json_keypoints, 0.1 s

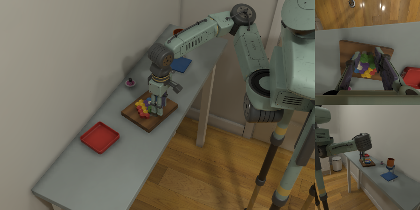R 585 -74 71, 0 0 -100, 34 94 0, 38. Base. Camera 410 905 1091, 13 -69 -71, -98 -19 0
{"arm": {"points": [585.2, -73.3, 191.5, 575.1, -101.0, 71.6, 595.0, -46.6, 71.4]}, "base": [0.0, 0.0, 0.000]}

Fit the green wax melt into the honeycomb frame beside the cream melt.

{"arm": {"points": [586.0, -72.2, 186.5, 576.7, -97.0, 66.6, 595.0, -48.3, 66.4]}, "base": [-0.1, 0.0, 0.000]}
